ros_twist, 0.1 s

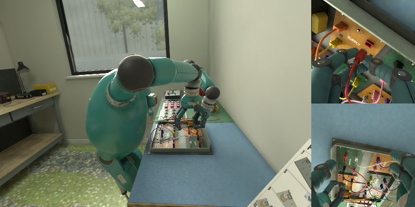R 357 -227 184, -3 14 -99, -97 -25 -1, 90, tips 0 -54 145, 12 52 147, -12 53 147. L 409 8 65, -33 25 -91, 38 -85 -37, 0, tips 0 7 143, 12 -15 148, -12 3 142. Base. Camera 305 -937 501, -13 95 -28, 99 11 -8

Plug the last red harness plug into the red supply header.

right_twist: {linear: {x: 0.000, y: 0.000, z: 0.000}, angular: {x: 0.00, y: 0.00, z: 0.00}}
right_gripper: {position: 0.091}
right_thumb: {thumb_x: 0.000, thumb_y: 0.000, thumb_z: 0.000}
right_index: {index_x: 0.000, index_y: 0.000, index_z: 0.000}
right_middle: {middle_x: 0.000, middle_y: 0.000, middle_z: 0.000}
left_twist: {linear: {x: 0.004, y: -0.002, z: -0.037}, angular: {x: 0.14, y: -0.01, z: 0.04}}
left_gripper: {position: 0.000}
left_thumb: {thumb_x: 0.000, thumb_y: 0.000, thumb_z: 0.000}
left_index: {index_x: 0.000, index_y: 0.000, index_z: 0.000}
left_middle: {middle_x: 0.000, middle_y: 0.000, middle_z: 0.000}
cmd_vel: {linear: {x: 0.000, y: 0.000}, angular: {z: 0.00}}
